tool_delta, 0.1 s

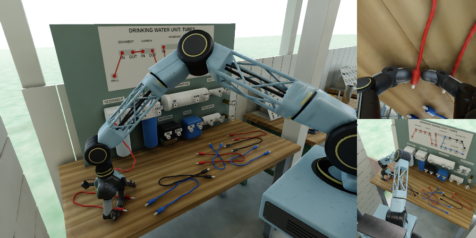R -252 633 584, 11 99 0, 7 0 100, 14, tips 0 -20 158, 30 125 157, 0 17 160, -30 125 157. Base. Camera 636, -1 39 92, 100 3 0

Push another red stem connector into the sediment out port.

R499501502500500500494t500502500i500500501m500497500r500500500 B500500500
